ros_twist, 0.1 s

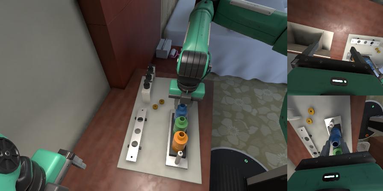R 441 -111 941, 0 0 -100, -100 -3 0, 35. L 663 252 1062, 0 0 -100, 0 -100 0, 110. Camera 472 227 1414, 22 -59 -78, -96 -26 -7

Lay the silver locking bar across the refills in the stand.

right_twist: {linear: {x: 0.096, y: 0.030, z: 0.099}, angular: {x: 0.00, y: 0.00, z: 0.00}}
right_gripper: {position: 0.035}
left_twist: {linear: {x: 0.000, y: 0.000, z: 0.000}, angular: {x: 0.00, y: 0.00, z: 0.00}}
left_gripper: {position: 0.110}
